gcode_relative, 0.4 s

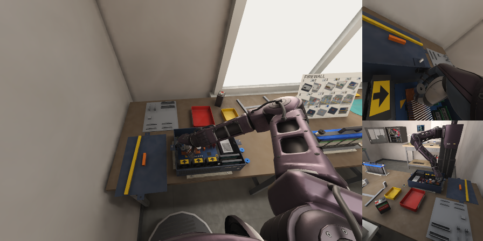R 455 -99 58, 0 0 -100, 78 63 0, 21, tips 12 23 105, 20 56 106, 5 56 106, -8 34 56, -18 33 50. Base. Head -12 48. Camera 128 -19 656, 65 -14 -74, -21 -98 0

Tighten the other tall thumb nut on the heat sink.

G91 G1 X-0.1 Y0.1 Z-0.6 A0.0 B0.1 C-10.0 S3.9
M100 (thumb) 0.5 13.3 -4.8
M100 (index) -1.0 -6.1 -1.9
M100 (middle) 0.0 -5.4 -2.7
M100 (ring) 0.0 0.0 -3.0
M100 (little) 0.8 0.0 -2.4
